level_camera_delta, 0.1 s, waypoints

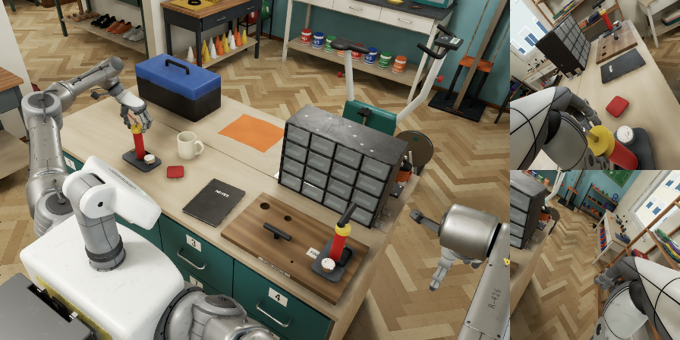R 455 663 495, 0 100 0, 81 0 58, 104, tips 9 -10 133, 25 112 135, 7 113 135, -11 113 131. L -417 860 1268, 1 100 0, -98 1 18, 46, tips 14 -19 133, 26 -82 135, 6 -81 135, -11 -47 60. Base. Camera 1026, 4 64 77, 100 -6 0

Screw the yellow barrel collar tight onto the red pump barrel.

R500500500500499501500 L500500499500490500506t499503501i500497500m500497500r500502506 B500499500
